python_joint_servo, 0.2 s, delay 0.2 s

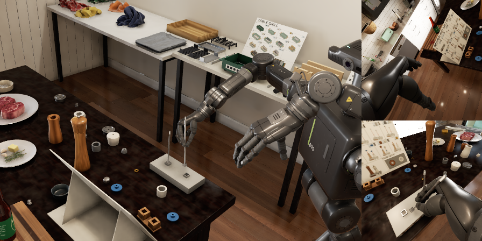R joints 97 78 -110 116 65 -34 82, 470 -282 143, 13 58 -81, 95 -30 -7, 0, tips 15 39 124, 24 51 125, 6 53 125, -10 41 63, -21 39 57. L joints -4 135 37 100 121 -72 35, 398 277 491, 0 0 -100, -100 0 0, 96, tips 15 12 123, 21 -106 124, 4 -106 125, -13 -107 122, -28 -104 102. Torso joints 380. Base. Camera 739 1015 1056, -16 -84 -52, -99 14 7
right.servo_j([1.694, 1.361, -1.915, 2.023, 1.133, -0.589, 1.428])
right.gripper.move(0.000)
right.move_thumb(0.015, 0.039, 0.124)
right.move_index(0.024, 0.051, 0.125)
right.move_middle(0.006, 0.053, 0.125)
right.move_ring(-0.010, 0.041, 0.063)
right.move_little(-0.021, 0.039, 0.057)
left.servo_j([-0.074, 2.364, 0.644, 1.746, 2.109, -1.264, 0.607])
left.gripper.move(0.096)
left.move_thumb(0.015, 0.012, 0.123)
left.move_index(0.021, -0.106, 0.124)
left.move_middle(0.004, -0.106, 0.125)
left.move_ring(-0.013, -0.107, 0.122)
left.move_little(-0.028, -0.104, 0.102)
torso.move(0.380)
base.move(0.000, 0.000, 0.000)

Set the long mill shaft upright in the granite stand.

right.servo_j([1.685, 1.360, -1.917, 2.016, 1.124, -0.580, 1.431])
right.move_thumb(0.015, 0.042, 0.124)
right.move_index(0.024, 0.050, 0.125)
right.move_middle(0.006, 0.052, 0.125)
